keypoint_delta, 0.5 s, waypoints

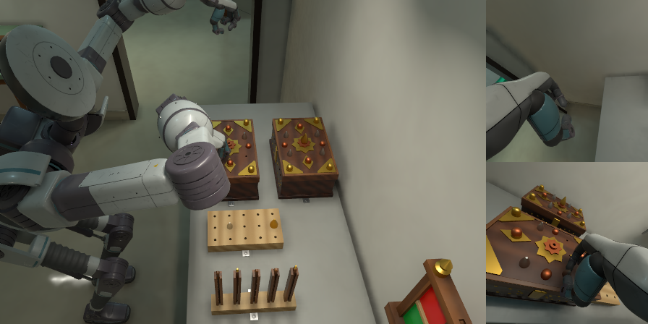R -86 999 911, 0 100 1, 98 0 -20, 4, tips 24 40 134, 27 73 136, 9 56 78. L -53 755 1364, -1 100 0, -72 -1 -69, 10, tips 24 -37 133, 26 -79 135, 9 -54 93. Base. Camera 1130, 2 74 67, 100 -2 0

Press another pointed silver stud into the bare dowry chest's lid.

R500500500487500502512500497t501492500i499510499m500499507 L500500500497501497504501503t500501500i500500500m500500500 B500500500
